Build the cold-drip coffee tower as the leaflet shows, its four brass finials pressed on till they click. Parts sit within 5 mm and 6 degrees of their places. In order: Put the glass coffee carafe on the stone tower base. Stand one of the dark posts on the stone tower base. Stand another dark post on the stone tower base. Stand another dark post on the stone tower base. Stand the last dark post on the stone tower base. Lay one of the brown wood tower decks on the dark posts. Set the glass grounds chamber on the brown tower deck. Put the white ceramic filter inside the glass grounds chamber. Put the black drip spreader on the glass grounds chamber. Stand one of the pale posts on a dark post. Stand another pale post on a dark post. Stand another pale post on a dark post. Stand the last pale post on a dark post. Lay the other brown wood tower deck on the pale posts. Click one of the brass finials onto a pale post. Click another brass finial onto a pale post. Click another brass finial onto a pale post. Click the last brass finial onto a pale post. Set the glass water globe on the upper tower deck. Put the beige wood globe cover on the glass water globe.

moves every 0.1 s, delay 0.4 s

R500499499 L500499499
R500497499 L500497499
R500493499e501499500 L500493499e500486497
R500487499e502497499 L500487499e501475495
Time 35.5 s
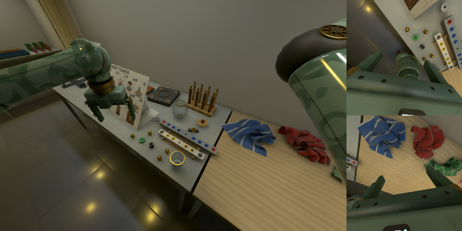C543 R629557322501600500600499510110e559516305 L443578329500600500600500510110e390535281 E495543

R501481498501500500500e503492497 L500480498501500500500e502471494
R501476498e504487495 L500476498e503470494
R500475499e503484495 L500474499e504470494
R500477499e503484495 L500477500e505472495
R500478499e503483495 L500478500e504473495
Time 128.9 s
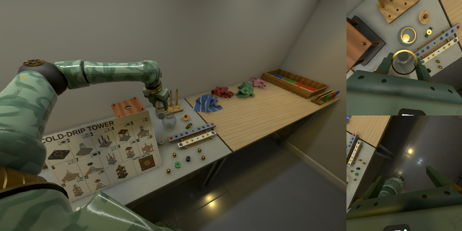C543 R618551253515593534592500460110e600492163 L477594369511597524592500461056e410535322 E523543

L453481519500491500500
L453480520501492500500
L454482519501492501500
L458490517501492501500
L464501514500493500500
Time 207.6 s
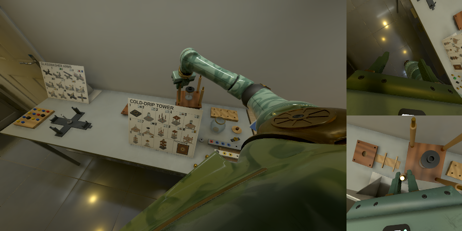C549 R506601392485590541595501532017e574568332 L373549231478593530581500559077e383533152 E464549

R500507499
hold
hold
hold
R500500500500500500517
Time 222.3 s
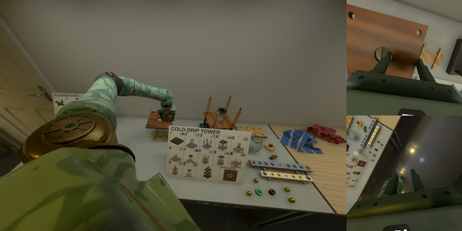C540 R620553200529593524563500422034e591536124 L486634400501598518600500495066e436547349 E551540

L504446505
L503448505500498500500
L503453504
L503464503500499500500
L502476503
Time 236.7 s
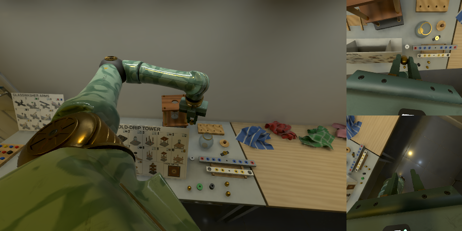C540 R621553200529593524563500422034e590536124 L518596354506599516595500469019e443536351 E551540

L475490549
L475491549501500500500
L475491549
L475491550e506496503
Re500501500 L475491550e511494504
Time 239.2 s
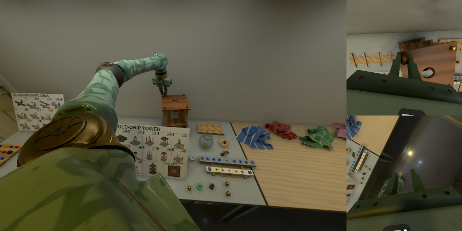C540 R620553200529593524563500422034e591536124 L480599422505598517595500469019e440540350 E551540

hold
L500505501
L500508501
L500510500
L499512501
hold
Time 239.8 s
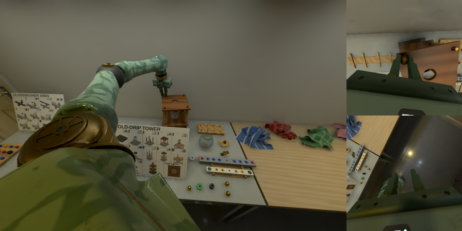C540 R620553200529593524563500422034e590536124 L480601422505598517595500469019e440541351 E551540

L499512501
hold
hold
L499506501
L499502500
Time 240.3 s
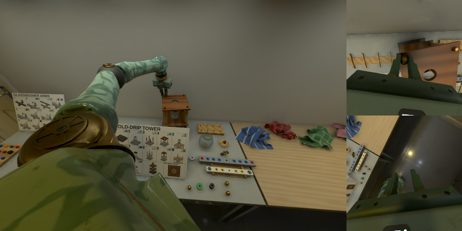C540 R621553200529592524563500422034e590536125 L480601422506598518595500469019e441541351 E551540

L499499500
L499497500
L499496499
hold
hold
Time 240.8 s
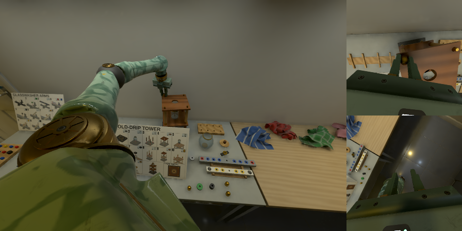C540 R620553200529593524563500422034e590536124 L480601422506598517595500469019e441541350 E551540

L500499500
hold
L500500499
L500502499
hold
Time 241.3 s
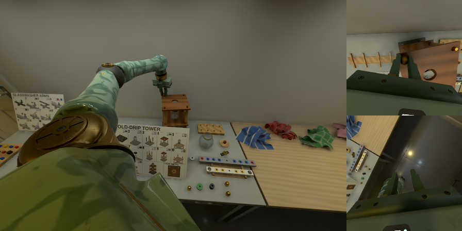C540 R620553200529593524563500422034e591536124 L480600422505598517595500469019e440541350 E551540

L500500500500500500517
hold
hold
hold
L499498500
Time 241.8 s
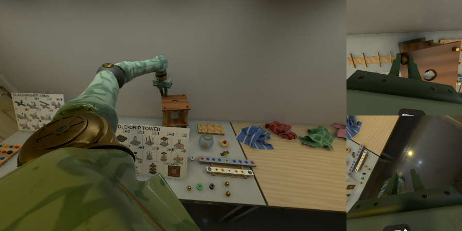C540 R620553200529593524563500422034e591536124 L480601422505598517595500469024e441541350 E551540

L499489500
L500477499
L501464497
L502457493500501500500e496484499
Re500500500 L504460485500502501500
L507469475499503501510
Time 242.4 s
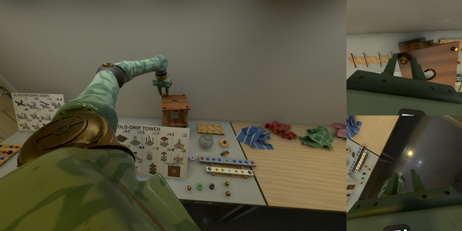C540 R620553200529593524563500422034e590536124 L480599422505598517595500469036e440541350 E551540

L510485464498505501500
L513498456498506501500
L514510452497506501500
L515516450497506501500
L515519450497506502500
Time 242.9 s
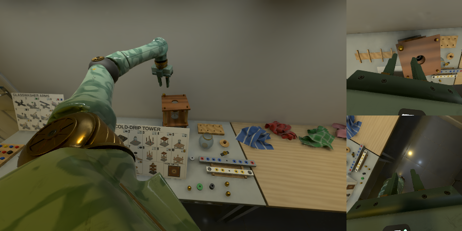C540 R620553200529593524563500422034e591536124 L482580415505599516594500466046e436535349 E551540

L515520450497506501500
L515520450497507501500
L514520450497507501500
L514519450497506501500
L515519450497506501500e504500503
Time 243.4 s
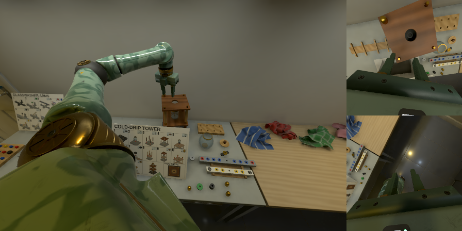C540 R620553200529593524563500422034e591536124 L490584391505599513590502456046e427537345 E551540

L515519450497506501500e508499505
L515519450497506501500e512499506
L514519450497506501500e516500507
L514518450497506501500
L514519450497507501500
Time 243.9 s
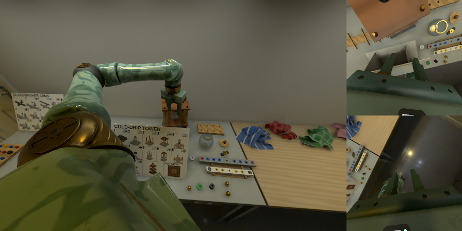C540 R621553200529593524563500422034e590536124 L499594365504599509584502446046e426539345 E551540

L514519451497507501500
L514522453497506501500
L513525455498505501500
L512530458498505501500
L511535462498505500500
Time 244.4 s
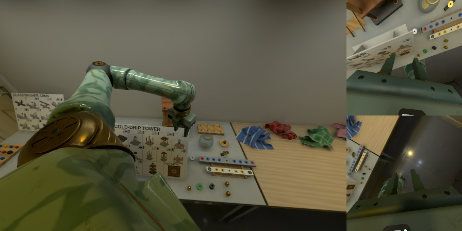C540 R620553200529593524563500422034e591536124 L507604338502600505577502437046e436539349 E551540

L509540468498504500500
L508544473498503500500
L506548480499503500500e525529495
L504550486499502500500e518530493
L502549492e511530492
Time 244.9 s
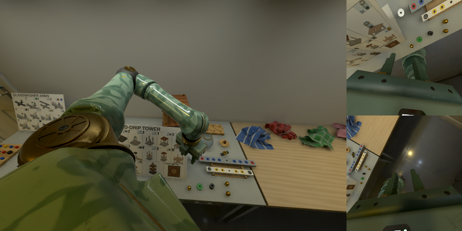C540 R620553200529593524563500422034e590536124 L514620315500600502570501429046e457545353 E551540

L501546497e506527492
L500535500
L500523501
L500511501500500499500
hold
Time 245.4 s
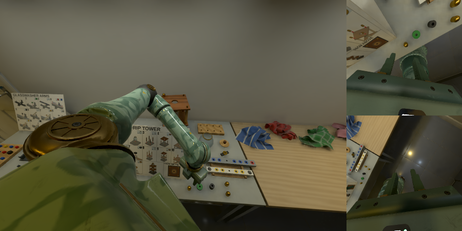C540 R620553200529593524563500422034e590536124 L518645305499600500567501426046e470561350 E551540

L499500500
hold
L500501500
L501508500
L502516500
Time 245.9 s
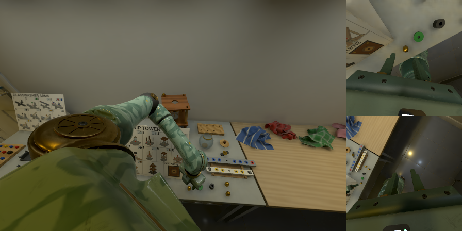C540 R621553200529593524563500422034e590536124 L518657305500600500567500426046e471568348 E551540

L503524500
L504528499
L502526499
L501522499
L500516500
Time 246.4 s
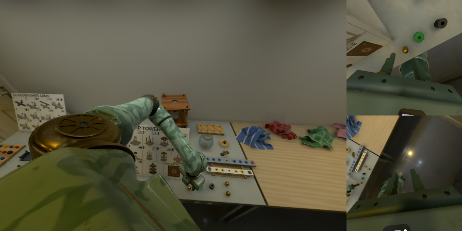C540 R621553200529593524563500422034e590536124 L518660305500600500567500426046e471570347 E551540

L500510500
L500504500
hold
hold
L499500500500500500460
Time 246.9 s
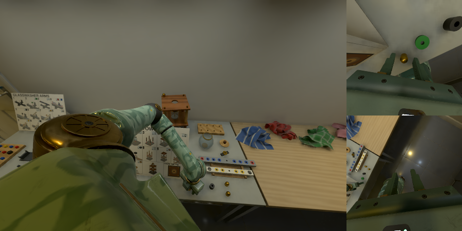C540 R621553200529593524563500422034e590536124 L519673305500600500567500426046e474577343 E551540

L499500500500500500460
L500500500500500500474
hold
hold
hold
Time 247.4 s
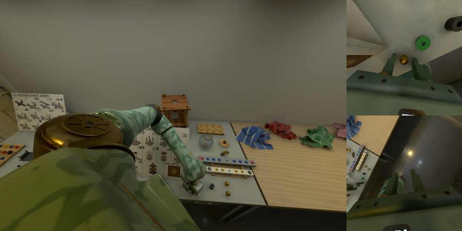C540 R621553200529593524563500422034e590536124 L519674305500600500567500426026e474578343 E551540

L500490500
L499478500
L499465500e497479511
L499455501e497473513
L500450501
L499447501
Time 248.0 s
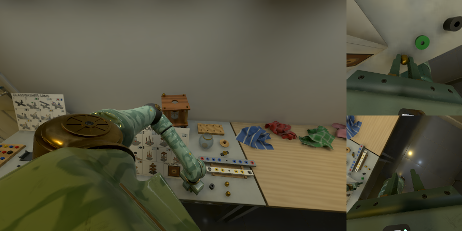C540 R621553200529593524563500422034e590536124 L519672305500600500567500426019e473577343 E551540

L498447503
L496448506
L494449512500499501500
L493450518500498501500
L490454524500498501500
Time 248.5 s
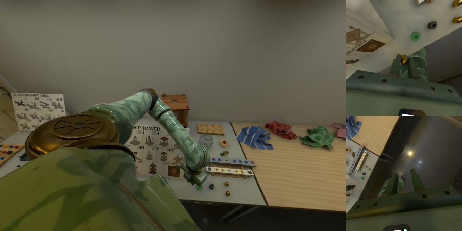C540 R620553200529593524563500422034e590536124 L519646305501600500567500426019e470563349 E551540

L488458530500497500500
L486464536500497500500
L484469540500496501500
L483473543501496501500
L483477546501496501500
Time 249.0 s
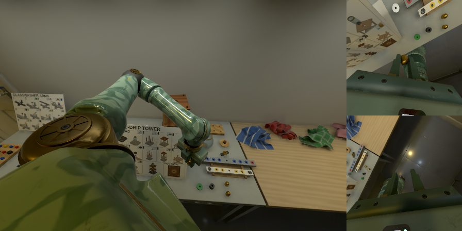C540 R620553200529593524563500422034e590536124 L515619314500600500569500428019e459546353 E551540

L482480547500496500500
L481481547500496500500
L482481547501496500500
L482482548501495501500
L482481548501495501500
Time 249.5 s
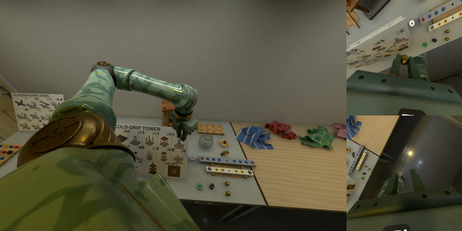C540 R620553200529593524563500422034e590536124 L506604337500600500574500433019e437539349 E551540

L482481547500496500500
L482481547500496500500
L482481547501496500500
L483483544501496501500
L485487539501496501500
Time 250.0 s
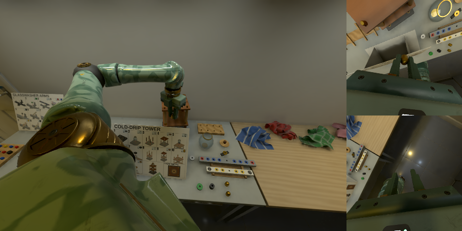C540 R620553200529593524563500422034e590536124 L495594362500600500579500439019e426539345 E551540

L489498530501497500500
L492510520501498500500
L495517511
L498517504
L500511500
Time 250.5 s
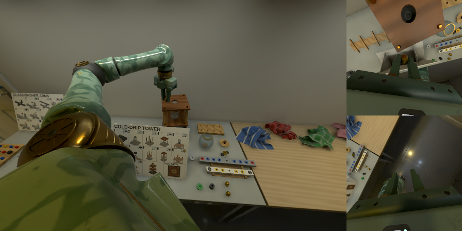C540 R620553200529593524563500422034e590536124 L486586385500600499583499445019e426538345 E551540

hold
hold
hold
L498506498
L497514495
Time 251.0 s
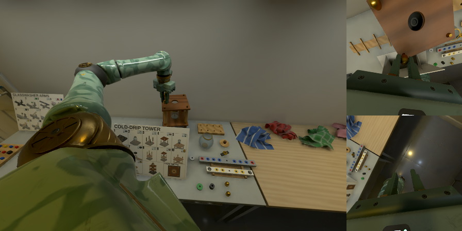C540 R620553200529593524563500422034e590536124 L484593389500600500584500446019e427539345 E551540

L497515496
L499513498
L500511500
L500509500
L500505500
hold
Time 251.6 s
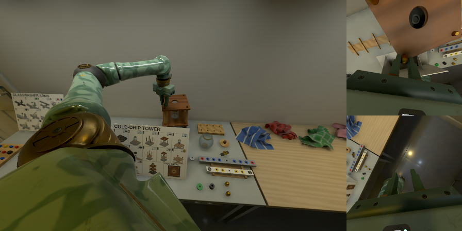C540 R620553200529593524563500422034e591536124 L483597388500600500584500446019e425540345 E551540

hold
hold
L500504500
L500507499
L499509499
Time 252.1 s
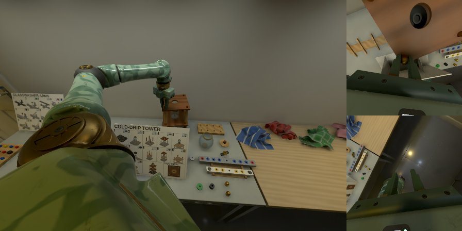C540 R620553200529593524563500422034e591536124 L483601388500600500584500446019e425541345 E551540

L499511500
L499511501
hold
hold
hold
L499505500
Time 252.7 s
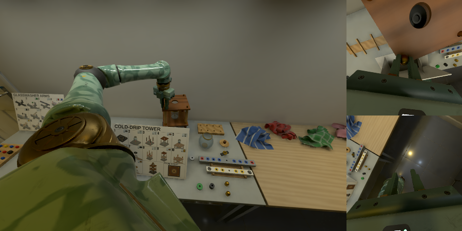C540 R621553200529592524563500422034e591536125 L484602388501600501584500446019e425541345 E551540

L499501500
L499499501
L499496500
hold
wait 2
L500500500
